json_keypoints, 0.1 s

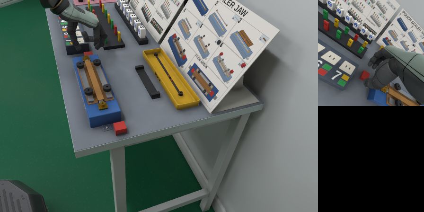R 617 156 861, 0 0 -100, 99 -17 0, 46, tips 19 24 149, 31 89 150, 9 89 150, -13 48 80. Base. Camera 375 -690 1361, 42 60 -68, 86 -51 7
{"arm": {"points": [616.7, 156.1, 980.7, 584.2, 161.6, 860.7, 649.1, 150.6, 860.7], "thumb": [19.0, 23.8, 148.9], "index": [30.6, 88.7, 150.1], "middle": [8.5, 88.9, 149.8], "ring": [-13.5, 48.3, 79.8]}, "base": [0.0, 0.0, 0.000]}

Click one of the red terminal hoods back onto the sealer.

{"arm": {"points": [616.6, 155.3, 954.6, 583.9, 161.0, 834.6, 648.9, 149.8, 834.6], "thumb": [19.1, 24.2, 148.9], "index": [30.6, 88.3, 150.1], "middle": [8.5, 88.3, 149.7], "ring": [-13.5, 48.1, 79.2]}}
